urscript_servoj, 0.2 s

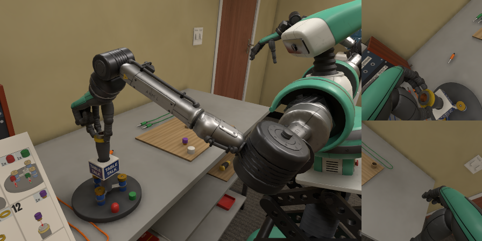R joints 62 118 -15 121 113 -74 21, 395 -376 300, 0 0 -100, 100 0 0, 96, tips 15 -12 123, 21 106 124, 4 106 125, -13 107 122, -28 104 102. L joints 71 93 -36 87 98 -75 -12, 498 544 206, 0 0 -100, -99 12 0, 33, tips 15 -19 125, 24 -67 125, 6 -66 125, -10 -42 58, -21 -41 52. Torso joints 157. Base. Camera 21 890 496, 51 -76 -40, -82 -57 4
servoj([1.0868, 2.0674, -0.2683, 2.1172, 1.9763, -1.2925, 0.3716]) # right
rq_move(0) # right
set_thumb([0.015, -0.012, 0.123]) # right
set_index([0.021, 0.106, 0.124]) # right
set_middle([0.004, 0.106, 0.125]) # right
set_ring([-0.013, 0.107, 0.122]) # right
set_little([-0.028, 0.104, 0.102]) # right
servoj([1.2316, 1.6175, -0.6224, 1.5146, 1.7029, -1.3075, -0.2046]) # left
rq_move(169) # left
set_thumb([0.015, -0.019, 0.125]) # left
set_index([0.024, -0.067, 0.125]) # left
set_middle([0.006, -0.066, 0.125]) # left
set_ring([-0.010, -0.042, 0.058]) # left
set_little([-0.021, -0.041, 0.052]) # left
set_torso([0.157])
set_base([0.000, 0.000, 0.0000])

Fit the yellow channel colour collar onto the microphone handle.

servoj([1.0845, 2.0668, -0.2661, 2.1168, 1.9759, -1.2927, 0.3725]) # right
servoj([1.2285, 1.6193, -0.6264, 1.5155, 1.7055, -1.3025, -0.2060]) # left
set_thumb([0.015, -0.018, 0.125]) # left
set_index([0.024, -0.068, 0.125]) # left
set_middle([0.006, -0.067, 0.125]) # left
set_ring([-0.010, -0.042, 0.057]) # left
set_little([-0.021, -0.042, 0.052]) # left
set_base([0.000, 0.000, -0.0001])
